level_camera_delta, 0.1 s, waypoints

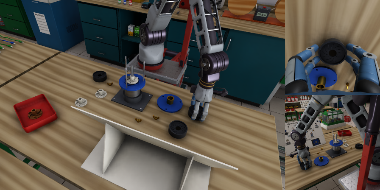R 266 583 562, 0 100 0, -19 0 -98, 72, tips 18 -44 147, 18 44 147, -18 44 147, -18 -44 147. Base. Camera 611, 2 66 75, 100 -3 0

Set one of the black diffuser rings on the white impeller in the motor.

R500508500500500500474t500521496i500469494m500470495r500531494 B500500500
